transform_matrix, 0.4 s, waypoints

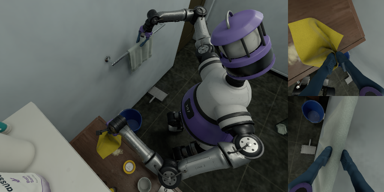R 422 -543 1027, 42 1 -91, 68 -67 31, 21. L 654 68 887, 38 -15 -91, 51 -79 34, 2. Camera 468 325 1722, -5 -50 -86, -100 8 0
right matrix: 0.601 0.677 0.425 0.422 0.745 -0.667 0.007 -0.543 0.288 0.312 -0.905 1.027; gripper: 0.021
left matrix: 0.771 0.509 0.384 0.654 0.595 -0.791 -0.146 0.068 0.229 0.341 -0.912 0.887; gripper: 0.002

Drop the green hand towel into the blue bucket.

right matrix: 0.603 0.678 0.421 0.415 0.744 -0.668 0.010 -0.536 0.288 0.307 -0.907 1.046; gripper: 0.011
left matrix: 0.771 0.509 0.383 0.654 0.594 -0.791 -0.145 0.069 0.229 0.339 -0.912 0.888; gripper: 0.005
